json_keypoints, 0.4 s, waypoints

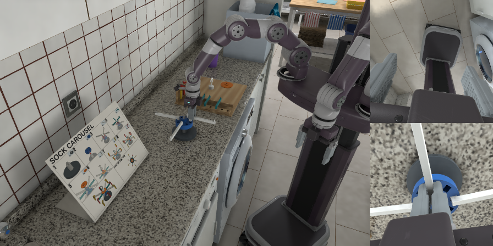R 446 -434 123, 1 1 -100, 87 50 1, 8. L 383 156 280, 0 0 -100, 0 -100 0, 94. Base. Camera 1200 506 971, -48 -64 -59, -80 60 0
{"right": {"points": [445.3, -435.3, 242.9, 433.9, -441.1, 122.8, 457.9, -427.4, 123.0]}, "left": {"points": [383.6, 155.4, 400.0, 383.4, 98.5, 279.9, 383.5, 212.5, 280.1]}, "base": [0.0, 0.0, 0.000]}

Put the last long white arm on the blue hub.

{"right": {"points": [445.3, -434.8, 241.1, 437.2, -438.7, 121.1, 454.5, -428.9, 121.2]}, "left": {"points": [383.4, 155.5, 400.0, 383.3, 98.5, 280.0, 383.4, 212.5, 280.0]}, "base": [-0.2, -0.5, 0.000]}
